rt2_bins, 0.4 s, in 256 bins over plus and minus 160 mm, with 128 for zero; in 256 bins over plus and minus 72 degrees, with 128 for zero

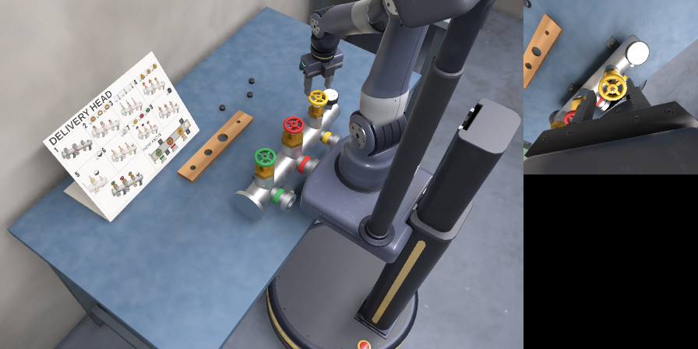R 293 -111 1044, 0 0 -100, -46 -89 0, 56. Base. Camera -166 812 2026, 33 -48 -81, -81 -59 2

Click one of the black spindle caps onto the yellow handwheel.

0 193 106 110 128 128 130 166 128 128 128
